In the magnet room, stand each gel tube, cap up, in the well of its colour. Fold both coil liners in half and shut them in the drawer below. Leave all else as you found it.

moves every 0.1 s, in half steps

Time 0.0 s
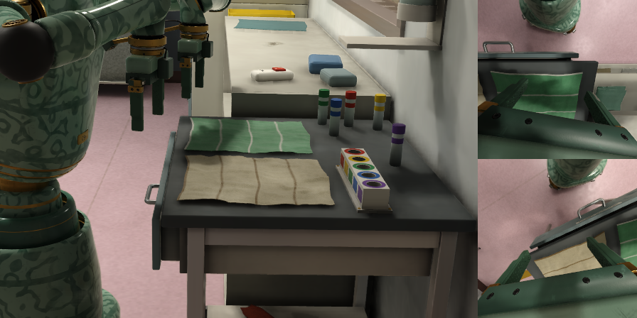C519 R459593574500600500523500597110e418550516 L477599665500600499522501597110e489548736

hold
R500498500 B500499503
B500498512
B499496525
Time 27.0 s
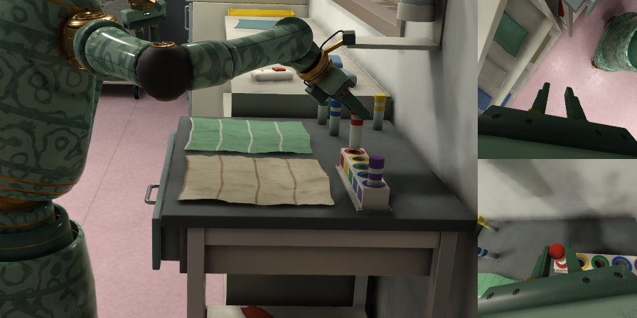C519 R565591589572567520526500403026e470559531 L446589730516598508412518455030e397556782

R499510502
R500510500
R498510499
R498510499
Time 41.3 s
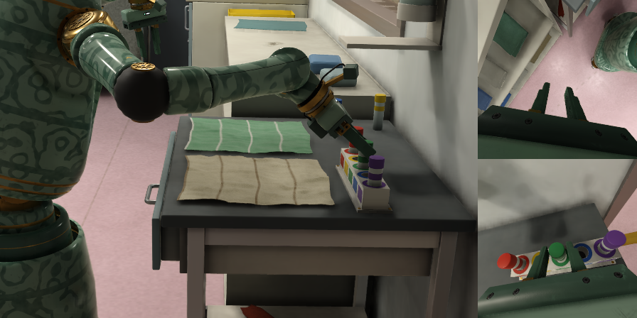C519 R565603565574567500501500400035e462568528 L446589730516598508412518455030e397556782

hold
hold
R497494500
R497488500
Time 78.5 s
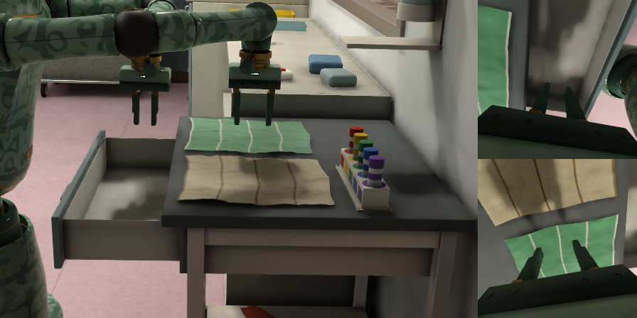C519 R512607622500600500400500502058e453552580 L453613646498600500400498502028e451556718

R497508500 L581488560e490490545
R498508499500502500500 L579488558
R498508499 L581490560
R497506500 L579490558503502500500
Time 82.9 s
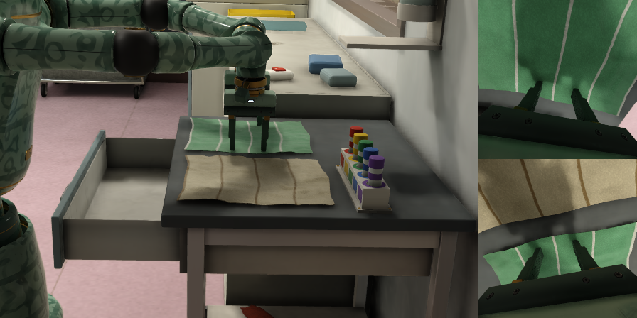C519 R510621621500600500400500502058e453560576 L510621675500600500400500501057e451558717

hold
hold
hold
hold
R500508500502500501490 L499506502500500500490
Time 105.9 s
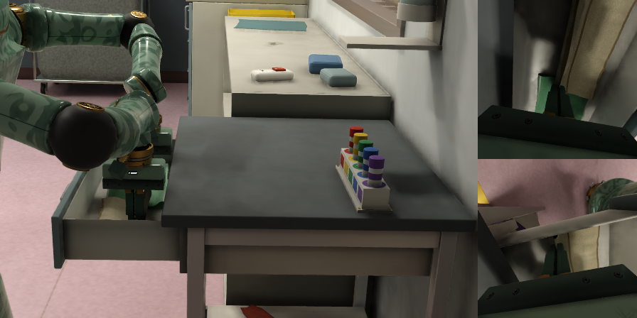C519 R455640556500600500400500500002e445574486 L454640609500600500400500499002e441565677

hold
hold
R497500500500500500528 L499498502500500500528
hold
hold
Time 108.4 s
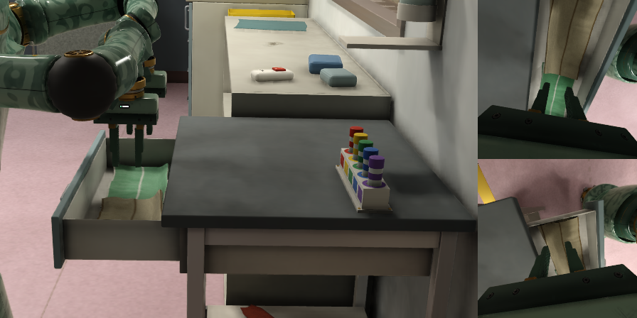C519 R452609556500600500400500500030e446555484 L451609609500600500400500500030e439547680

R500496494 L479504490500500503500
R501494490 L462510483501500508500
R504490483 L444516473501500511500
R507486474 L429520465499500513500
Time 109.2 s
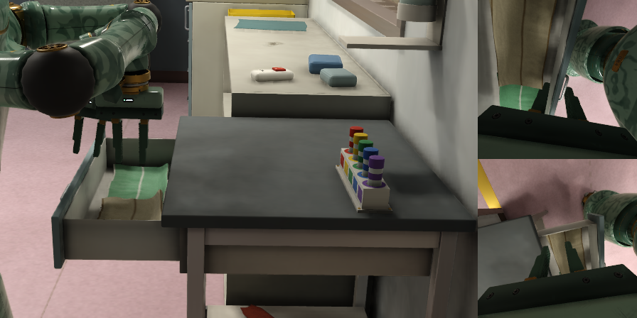C519 R455603544500600500400500500030e440552475 L423617595482598500402482500030e447557667

R514476454 L413530459500500516500
R511476457 L422536462500500516500
R509480465 L444546473499500510500
R507486474 L469556487499500504500
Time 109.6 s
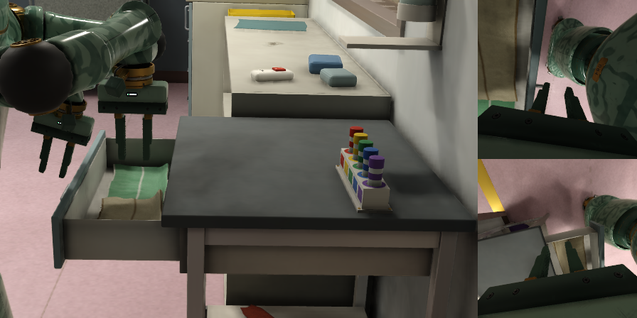C519 R458598535500600500400500500030e435549468 L408627588473596500404473500030e450568655

R506490481 L485554495
R503492487 L496542499
L498526499
R500498497 L500512500
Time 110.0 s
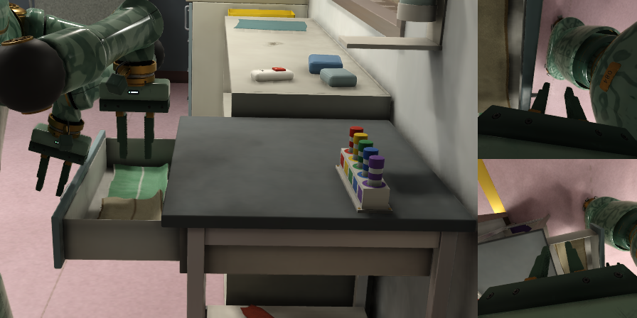C519 R459597533500600500400500500030e433548466 L407635587473596500404473500030e449575654

R498498499
hold
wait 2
L502500501
L506502500
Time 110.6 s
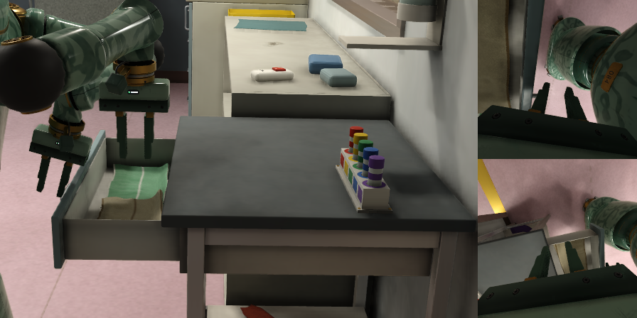C519 R458597533500600500400500500030e433548465 L407635588473596500404473500030e449575654

L516504500501500496500
L528506501499500492500
L541508501501500487500
L557512502500498484500
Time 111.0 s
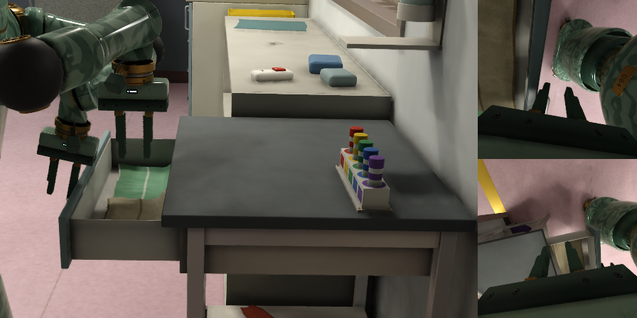C519 R458597533500600500400500500030e433548465 L414636588480598500402480500029e449573655

L561516500500498484500
L564518500500500482500
L562518501500500476500
L564516500499500470500e501492498
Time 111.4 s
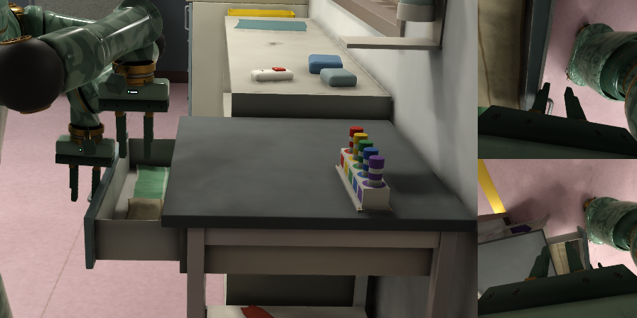C519 R458597533500600500400500500030e433548465 L426640588496600500400496499029e450569655

L568518501499500467500e502492494
L574518500499500465500
L578518499500500463500
L575516499500500463500
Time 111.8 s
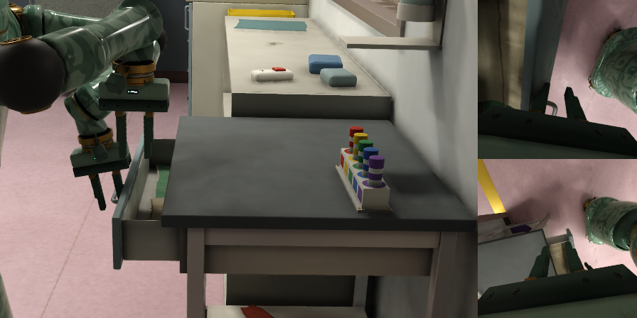C519 R458597533500600500400500500030e433548465 L441643588523597500403523499029e451566653

L574516500500500463500
L569516499499500465500
L561514500499500470500
L550512501500500476500e503486479
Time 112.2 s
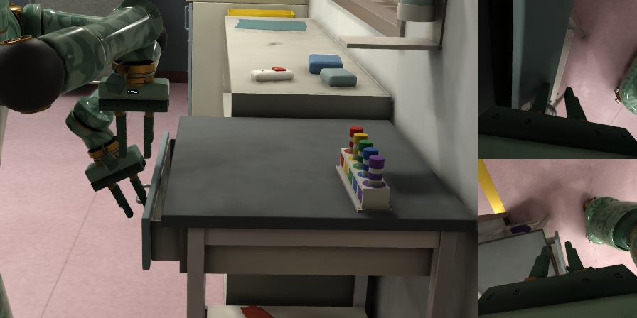C519 R458597533500600500400500500030e433548465 L454645588545589500411545499030e451565649

L538510502500500482500e504474471
L528508501501500487500e504472471
L520506501501500493500e503480479
L513504501500500497500e501490490
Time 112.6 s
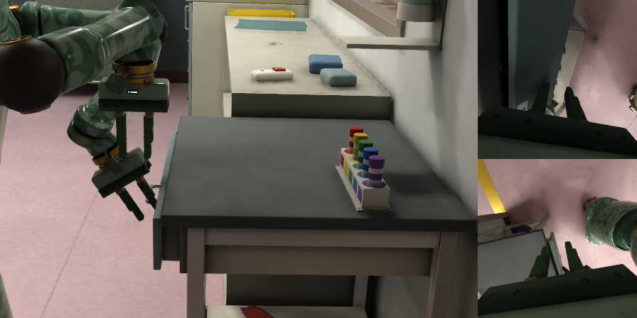C519 R458597533500600500400500500030e433548465 L459646588553585500415553500030e452559643

hold
hold
hold
L507504501
L513504501
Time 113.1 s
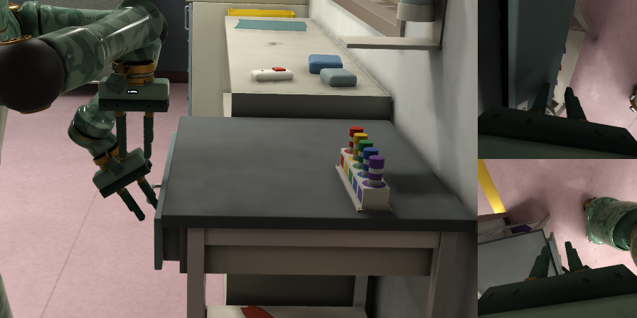C519 R458597533500600500400500500030e433548465 L459646588553585500415553500030e452559643

L517504502
L517504502
L517504502
L517504502
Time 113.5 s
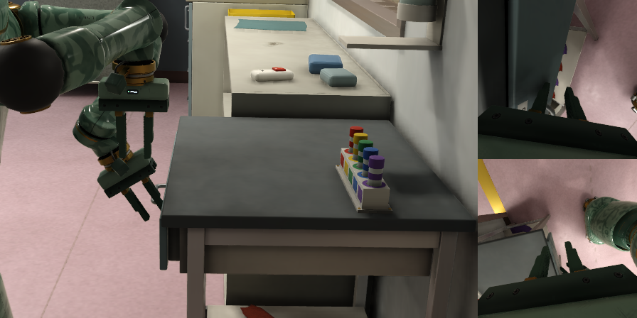C519 R458597533500600500400500500030e433548465 L462646588553585500415553500030e452559644

L517504502
L517504502
L518504500
L517504502
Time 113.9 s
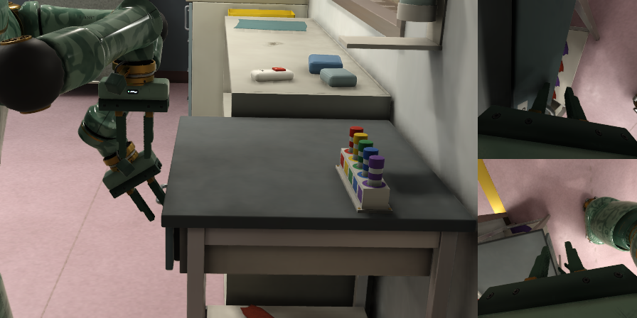C519 R458597533500600500400500500030e433548465 L464646588553585500415553500030e452559644

L516504500
L516504500
L520504501
L500502500
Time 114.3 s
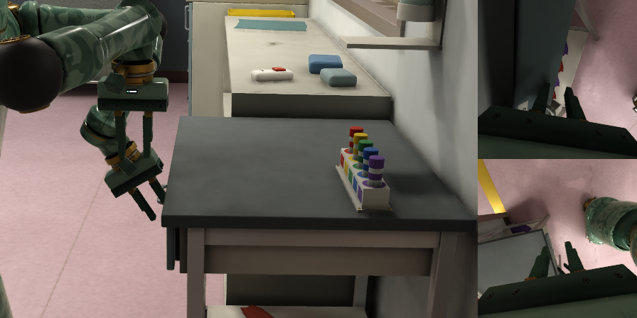C519 R458597533500600500400500500030e433548465 L465646588553585500415553500029e452559645

hold
hold
hold
hold
hold
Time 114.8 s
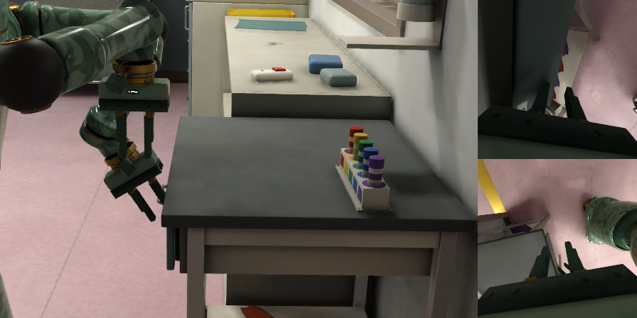C519 R458597533500600500400500500030e433548465 L464646588553585500415553499030e452559645

L490496502500500506500
L477488502499500513500
L460478500500500521500
L448472499500500527500
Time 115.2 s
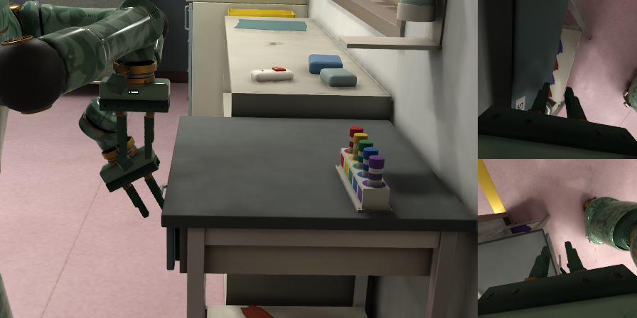C519 R459597533500600500400500500030e433548465 L460644588545589500411545499030e452557647

L442468500499500531500
L439466500500500534500
L446470501501500530500
L457476500502500523500
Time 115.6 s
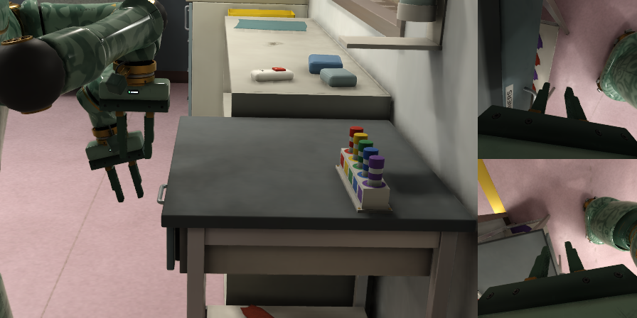C519 R458597533500600500400500500030e433548465 L447637588523597500403523500030e451554652

L477486499499500513500
hold
hold
hold
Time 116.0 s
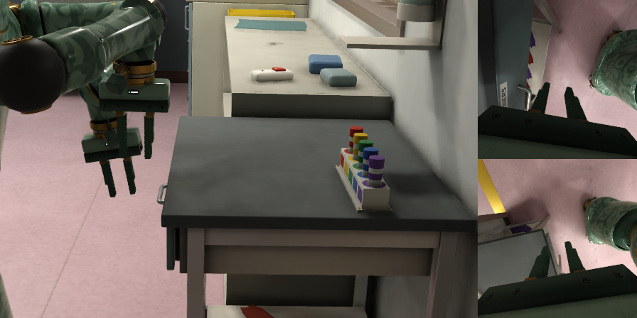C519 R458597533500600500400500500030e433548465 L445635588518598500402518500030e451553653

hold
hold
hold
hold
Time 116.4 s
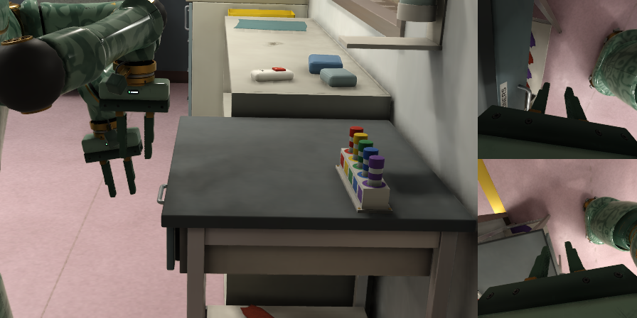C519 R458597533500600500400500500030e433548465 L445635588518598500402518500030e451553653

hold
hold
hold
hold
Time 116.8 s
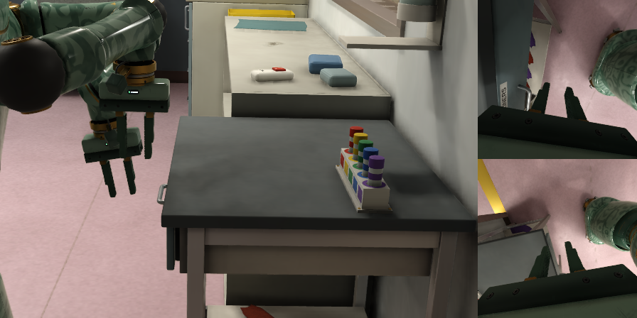C519 R458597533500600500400500500030e433548465 L445635588518598500402518500030e451553653

done
